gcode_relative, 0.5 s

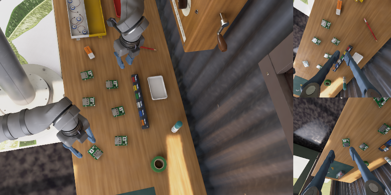R 650 -73 118, 27 0 -96, -2 100 -1, 54. L 552 255 184, -2 0 -100, 28 96 -1, 18. Camera 842 -194 1165, -13 37 -92, 77 63 14

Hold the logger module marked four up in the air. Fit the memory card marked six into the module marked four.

T1 G91 G1 X17.3 Y14.2 Z-48.5 A0.3 B-4.9 C-1.0 S53.6
T2 G91 G1 X71.6 Y-3.6 Z-69.4 A0.4 B0.1 C-13.0 S17.9
